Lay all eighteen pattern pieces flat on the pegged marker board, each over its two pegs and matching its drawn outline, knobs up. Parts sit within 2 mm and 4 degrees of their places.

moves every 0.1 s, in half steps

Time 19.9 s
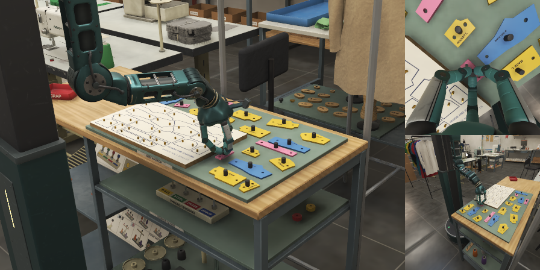C525 R506664594519598500450509414006t500489651i510506652m489506652e428594551

R492466504500492500500
R470466514500470500500
R436470532499438502500
R409478546499412502500
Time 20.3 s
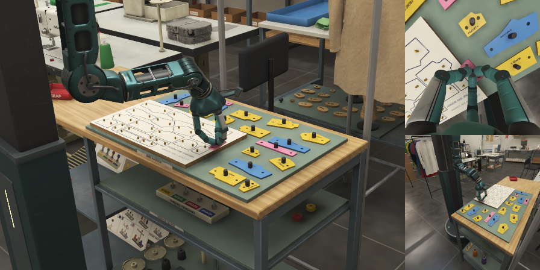C525 R498657598518598504472509405006t500489651i510506652m489506652e424594549

R399490551499402502500
R398500552497400503500
R401502552497400503500
R405502550499406504500
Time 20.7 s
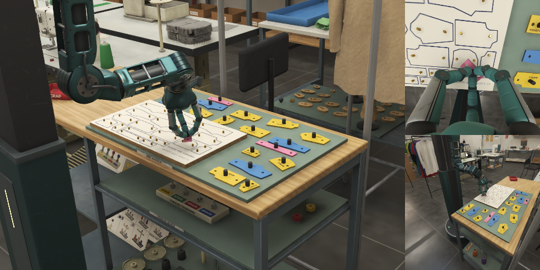C525 R477656609512598513543506410006t500489651i510506652m489506652e424594547

R414504545499414504500
R428508539499428504500
R447510529499446504500
R466510518500466503500
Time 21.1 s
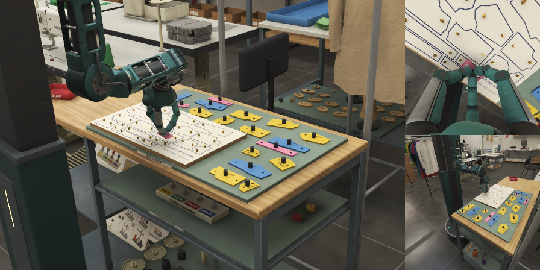C525 R461657617502599515582507444006t500489651i510506652m489506652e429594551

R482508509500482503500
R493504505
hold
R500500500500500500500
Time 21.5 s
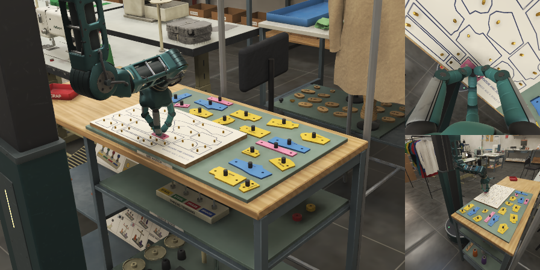C525 R458658619500599515587508451006t500489651i510506652m489506652e431594552

hold
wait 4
R500504500500498500500
R498510499
R500514500501498498500
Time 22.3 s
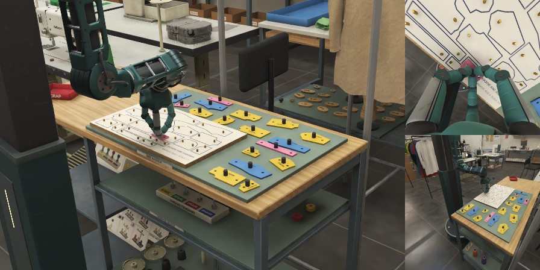C525 R458659619500599515587508452006t500489651i510506652m489506652e431594552

R500516500
R500516500
R500514500t500509495i488493493m512493493
R500512500t500503499i496498498m504497498
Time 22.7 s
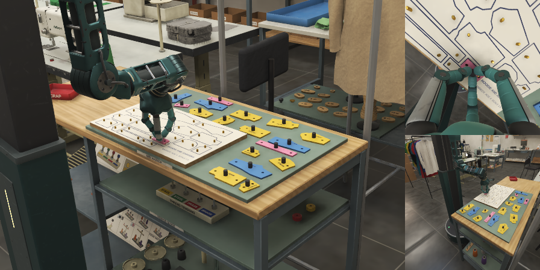C525 R458663619500599516587507452007t500489651i510506652m489506652e431594552

R500510500t500499500i501500500m499500500
Rt500499500
Rt500498500i501501500m499501500
Rt500498500i502501500m498501500
hold
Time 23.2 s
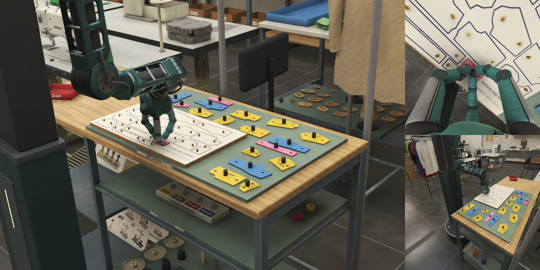C525 R458664619500599516587507452013t500486652i513508652m487507651e431594552

Rm498501500
R500496500m498501500
R500490500t500498500i501501500m497502501
R500482500t500495500i503502500m496502500
R501478498t500495500m497502500
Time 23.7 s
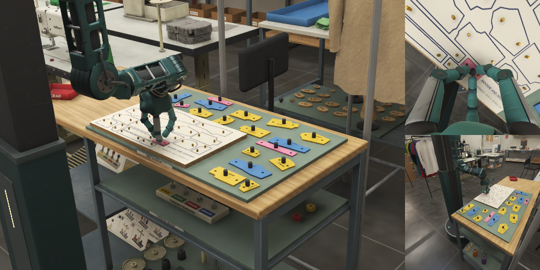C525 R458662618500599516587507452017t500484652i515508652m485509652e431594552

R506478492499510502500i503502500m498501500
R518480481497524503500
R538486461496550505500t500499501m499500501
R556492440493574505500
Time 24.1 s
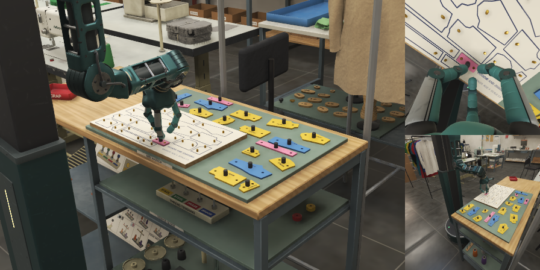C525 R463658614501599514576508436023t500480652i517510652m483510652e428594550

R565496429492588506500
R568500429491592508500
R569502428489594507500
R571500429489594507500
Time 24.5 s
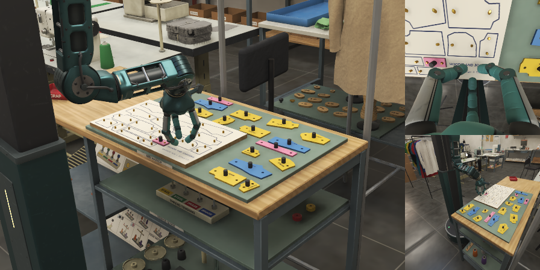C525 R477657599502600506520506402024t500480653i518510652m482510653e421593547

R571502429489592507500
R571500429489592507500
R571500429489592507500
R571500429488590505500
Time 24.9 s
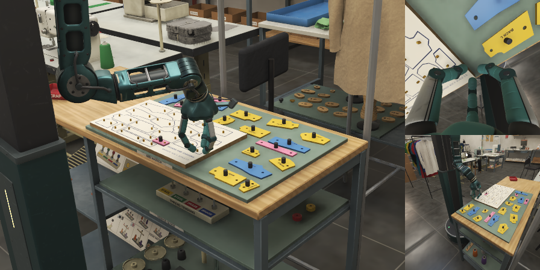C525 R491657583497600500453498412024t500480653i518510652m482510653e422593550

R564502434488584505500
R558504441490574505500
R546506455493558502500
R531508469494540500500
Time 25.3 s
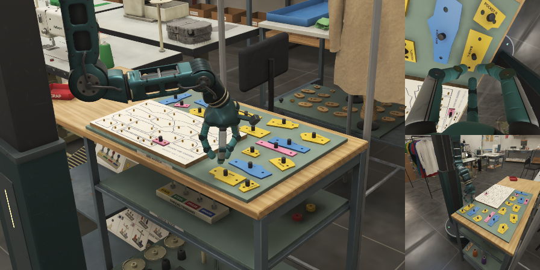C525 R503658571491600497415491449024t500480653i518510652m482510653e428594552

R517506483494522500500
R508502491497510500500
R504500498
hold
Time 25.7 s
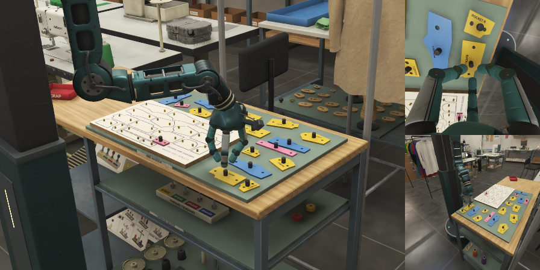C525 R505659568491599496410490459024t500480653i518510652m482510653e430594552

hold
hold
R500506500
R501514498
R501520498
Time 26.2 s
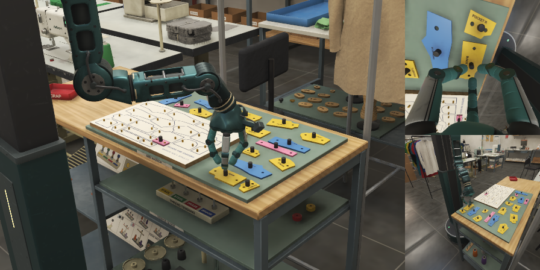C525 R506661568491599496410490458024t500480653i518510652m482510653e430594552

R501524498t500504500i498499501m503498500
R500526500t500506500i497498501m505497500
R500524500499502502500t500506500i496498500
R499518502t500506500i495497500m505497500
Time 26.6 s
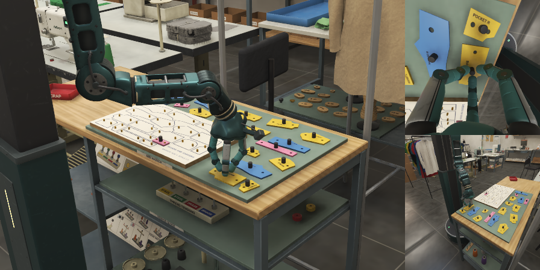C525 R506666568490599495409489459014t500486653i515508653m487508653e432594552

R500510500t500506500i495497500m505497500
Rt500506500i495497500m505497500
R498502499t500500499i495497499m501500499
Rt500505497i495497497m506496496
Rt500511494i489494493m513492492
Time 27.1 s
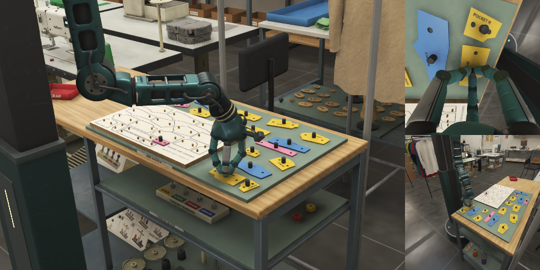C525 R506667568490599495409489459008t500489653i511506653m488507653e432594552

R500500500t500512494i487493492m515491492
R500494500
R500488500
R500480500
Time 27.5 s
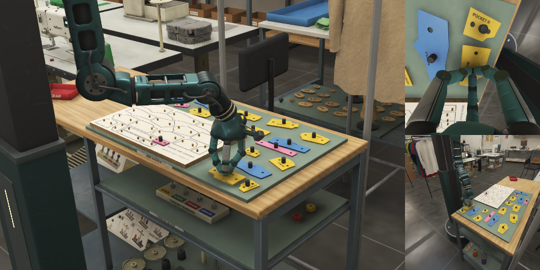C525 R506666568490599495409489459007t500490653i510506653m489506653e431594552

R500474500500498500500
R496468505500494500500
R489464517500484500500
R467466545500452500500
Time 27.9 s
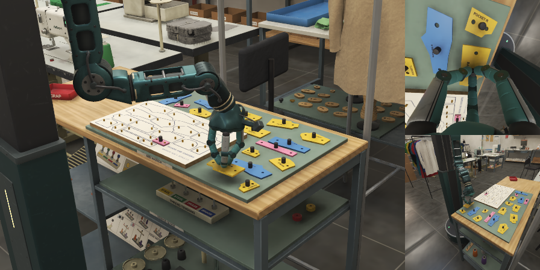C525 R505660569490599495412489454007t500490653i510506653m489506653e430594552

R444472576500420500500
R429484590502402501500t500511494i487492492m515491491
R427494593502398501500t500513493i485491490m516490489
R426500594503396503500t500514493i483490489m518489488
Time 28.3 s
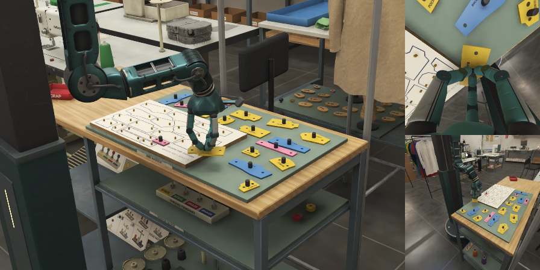C525 R491656587496599489459489410006t500490652i510506652m489506653e426594550

R427500595503396503500m519489488
R428500594503398503500t500515492
R428502594503398503500
R427502595503396503500
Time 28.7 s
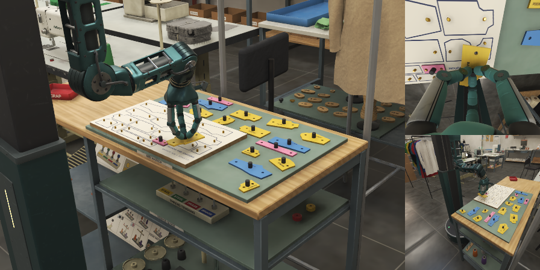C525 R476656607504599490533489406006t500490652i510506652m489506653e430594552

R427500595502396504500
R427500595502396504500
R428500594500398503500
R427500593502398501500
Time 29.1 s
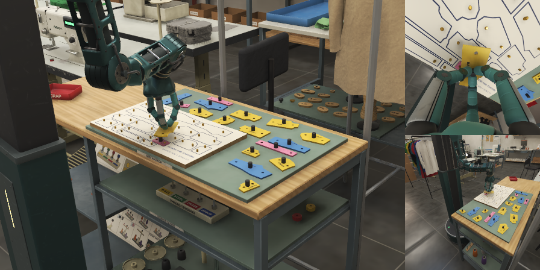C525 R461656627509599495589490455006t500490652i510506652m489506653e438593565

R427500593503400503500
R433504585502408504500
R442506574500420503500
R458508553500440503500
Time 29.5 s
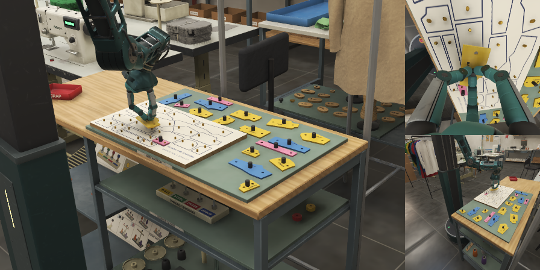C525 R446657645509600502597491522006t500490652i510506652m489506653e440587585

R473508535502460501500
R487506518500478500500t500512494i485492491m516490490
R495502509500490500500t500510495i488493493m513491492
Rm513491492
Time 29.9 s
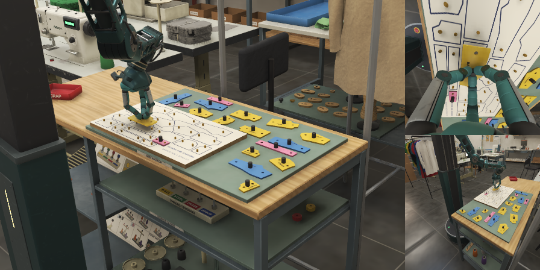C525 R443658650508600504591491541006t500490653i510506652m489506653e440583593

Rm514491492
Rm514491492
hold
hold
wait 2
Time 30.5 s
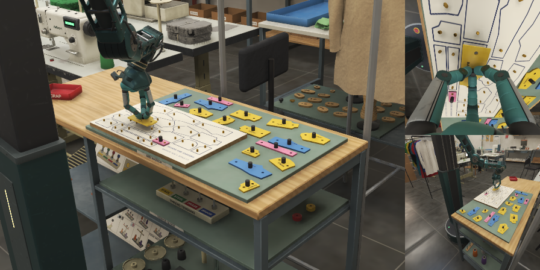C525 R443658650508600504591491541006t500490653i510506652m489506653e440583593

R498506499
R498512499497502500500m514491492
R500514500m514491492
R500514500m514491492
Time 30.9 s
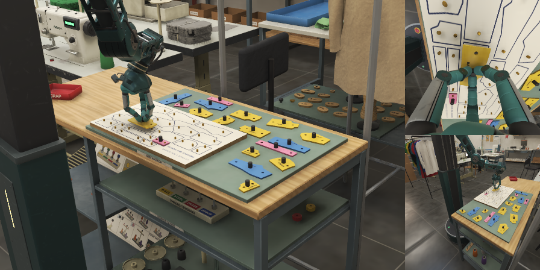C525 R442661650508600502591492540007t500490653i510506652m489506653e440582594

R500516500498500499500m514490492
R500514500t500508496i490495495m511493494
R502512501t500503499i497498498m504497498
R500510500t500499500i501500500m499500500
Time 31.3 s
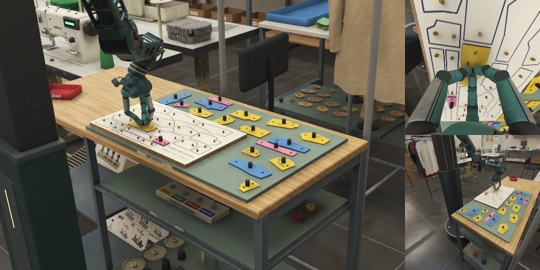C525 R443664650508600502591492540008t500489653i511506653m489507653e440581596

Rt500499500m499501500
Rt500498500i501501500m499501500
R500502500t500497500i502501500m498501500
Rt500494499i504502499m496502499
Rt500493500m497502499
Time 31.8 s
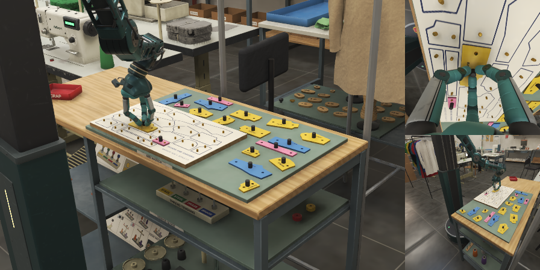C525 R443664650508600502591492540014t500487652i513508653m486508653e440581596

Rt500493500i502501500m499501499
Rt500495501
R500496500
R500490500t500494501i502501500m498501500
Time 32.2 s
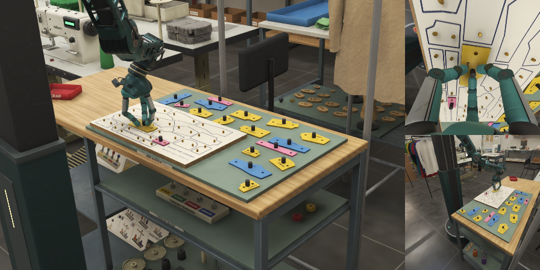C525 R443664650508600502591492540020t500480652i516509652m484509652e440581596

R500484500t500498500
R501480498500502500500t500501500
R508480494500508500500
R522482487503520500500
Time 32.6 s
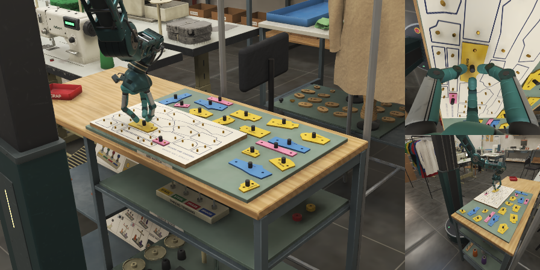C525 R443660650508600501592492538024t500479652i517510652m483510652e440583594

R553486469506548500500
R585492449507578501500
R601496439507594501500
R607498436508598499500
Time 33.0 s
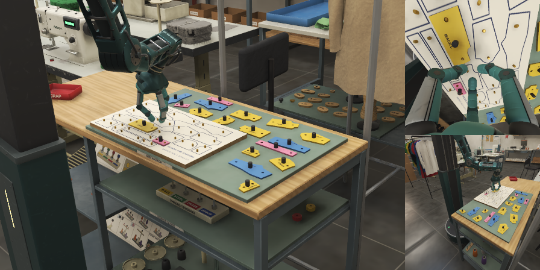C525 R459658641509600502599491488024t500480652i517510652m483510652e443589578

R605500437510598498500
R604502439508596499500
R604500439507596498500
R604500439507598498500
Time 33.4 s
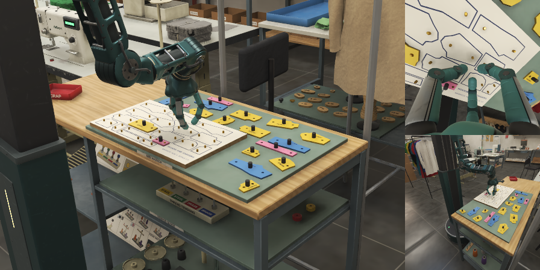C525 R482657627510600501566494425024t500480652i517510652m483510652e443592565

R605502437508598496500
R607502439508596496500
R607500439507596498500
R604500439507596498500
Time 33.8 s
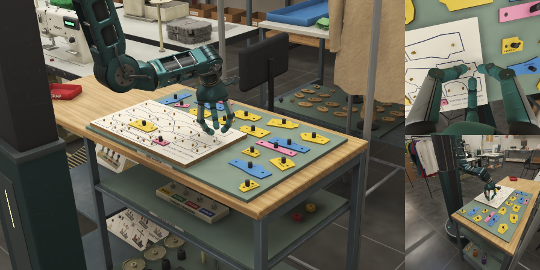C525 R504657613510600500499500400024t500480652i517510652m483510652e443593560

R596502445505588497500
R586504455505576497500
R567506465504560498500
R548508475503542497500
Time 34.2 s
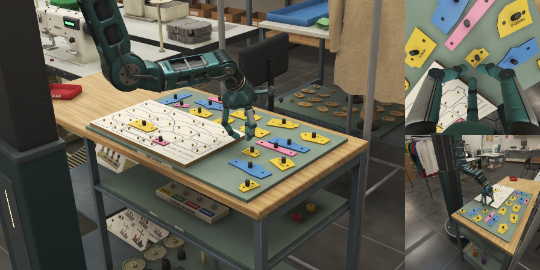C525 R522658603509600499444505417024t500480652i517510652m483510652e448592560

R527506486500524497500
R511504493498510499500
hold
hold
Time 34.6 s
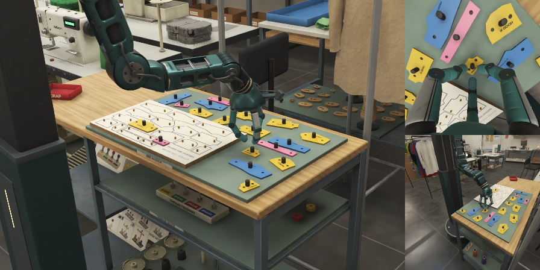C525 R526659600510599498435505424024t500480652i517510652m483510652e449591561

hold
R502506501
R503514500
R503520500498502499500
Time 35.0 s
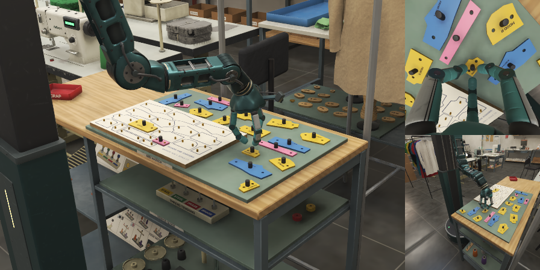C525 R526661600510599498435505424024t500480652i517510652m483510652e450591561

R501526498t500503500i498499500m502499500
R500526500t500505500i496498500m504498500
R500524500t500505500i496498500
R500518500t500505500i496497500m504498500
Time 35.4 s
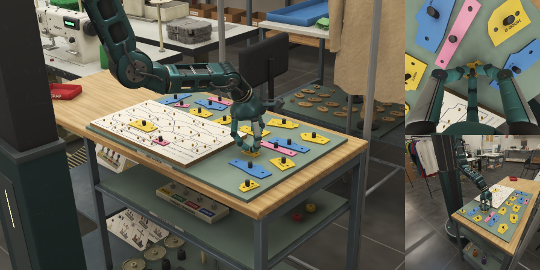C525 R526667600510599497435505424015t500485652i514508652m486508652e451591562

R500510500t500505500i496497500m504498500
Rt500505500i496497500m504498500
Rt500501500i495497500m501500500
Rt500502499i498499499m502499499
Rt500507496i492496495m509495495
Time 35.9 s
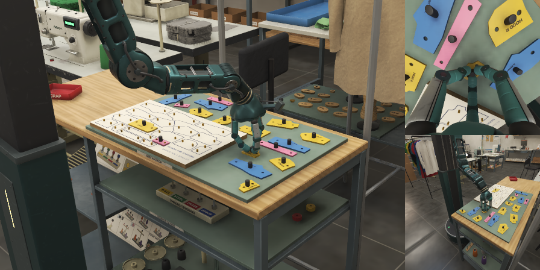C525 R526667600511599497435505424009t500488653i511506653m488507653e451591562

Rt500511494i488493492m514492492
R500496500
R500488500
R500480500
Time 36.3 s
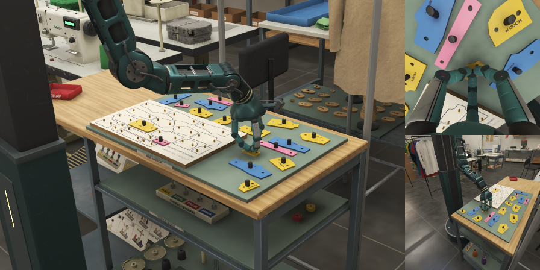C525 R526666600511599497435505424007t500489652i510506652m489507652e451591562

R498474499
R494468500500494500500
R486466501500482500500
R463468503500456500500
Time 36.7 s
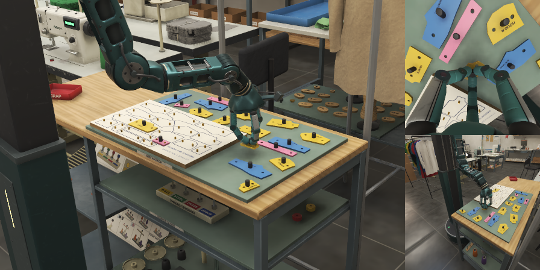C525 R525660601511599498439505421007t500489652i510506652m489507652e449592560

R442472503499430502500
R428484505499412502500t500510495i488493492m513492492
R422496505500404503500t500511494i486492491m515491491
R418502507500400503500t500513493i484491490m517490489
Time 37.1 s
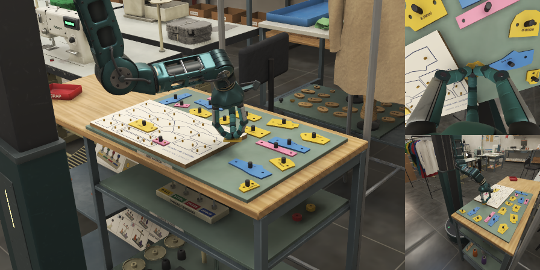C525 R510656602510599504495504400007t500489652i509505652m489507652e443593557

R421502507499400502500m517489489
R425504508497408503500m517489489
R434508507499420504500m517489489
R449510504499438504500
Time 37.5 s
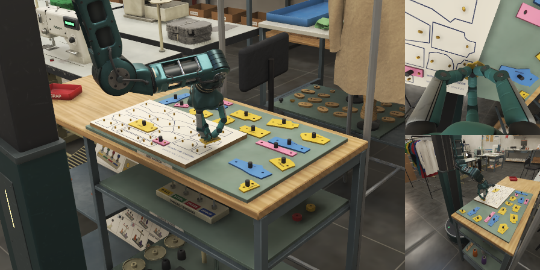C525 R494657603505600508559503419006t500489652i509505652m489506652e442593557

R465510502499456502500
R480508502499474502500t500511495i486492492m515491491
R492504501499488502500t500509496i489494494m512492493
Rm512492493
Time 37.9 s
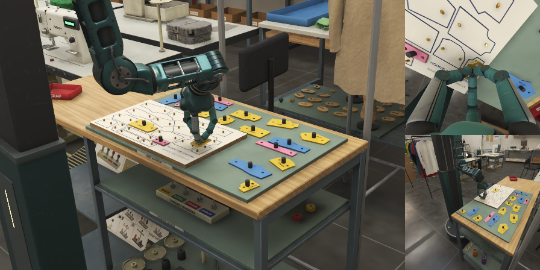C525 R489658604503600508575503434007t500489652i510506652m489506652e442593558

hold
R500500500m512492492
hold
hold
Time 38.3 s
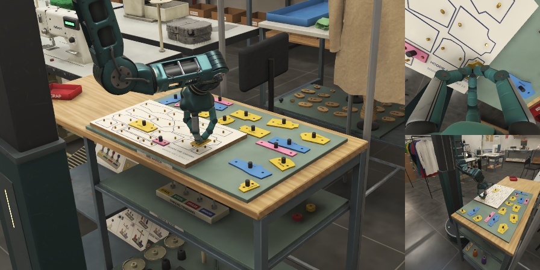C525 R489658604503600508575503434007t500489652i510506652m489506652e442593558

hold
Rm512492493
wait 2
R500506500
R500510500500500503500
R502514501
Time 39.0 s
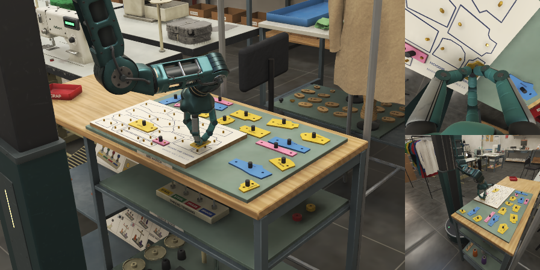C525 R489660604502600508575504434007t500489652i510506652m489507652e443593558

R502516501m512492493
R500516500m512492493
R498514499t500507497i491495495m509494495
R500512500t500502499i497498499m503498499
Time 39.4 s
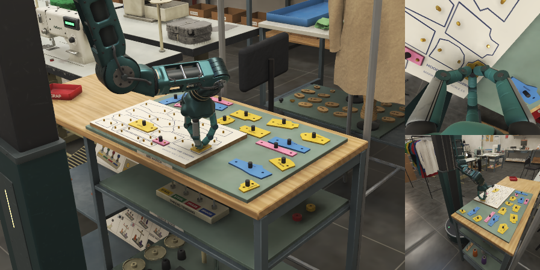C525 R489663604501600508575505434007t500489652i510506652m488507652e444593559

R500510500t500499500i501500500m499500500
Rt500499500i501501500
R500502500t500498500i502501500m499501500
Rt500498500i502501500m498501500
Rt500497500i504502500m497502500
Rm496502500
